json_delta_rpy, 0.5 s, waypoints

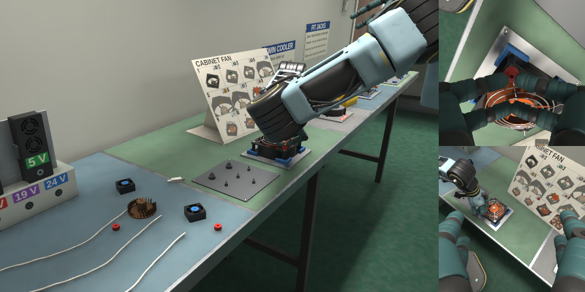R 433 -147 387, 50 63 -60, 82 -57 9, 112, tips 19 -66 131, 19 66 131, -19 66 131, -19 -66 131. L 467 117 52, 11 -8 -99, 61 79 1, 6, tips 19 10 108, 19 -11 108, -19 -6 107, -19 6 108. Base. Camera -211 831 462, 75 -53 -39, -58 -82 0

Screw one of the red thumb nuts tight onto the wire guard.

{"right": {"position": {"x": 0.1, "y": 0.3, "z": 0.0}, "rotation": {"roll": -0.1, "pitch": 0.0, "yaw": 0.0}}, "left": {"position": {"x": -22.7, "y": -6.7, "z": -0.3}, "rotation": {"roll": -0.1, "pitch": 0.3, "yaw": -75.5}, "grip": 0.00, "thumb": {"thumb_x": 0.0, "thumb_y": -5.5, "thumb_z": -3.4}, "index": {"index_x": 0.0, "index_y": 8.5, "index_z": -5.3}, "middle": {"middle_x": 0.0, "middle_y": 5.2, "middle_z": -4.1}, "ring": {"ring_x": 0.0, "ring_y": -6.0, "ring_z": -4.2}}}
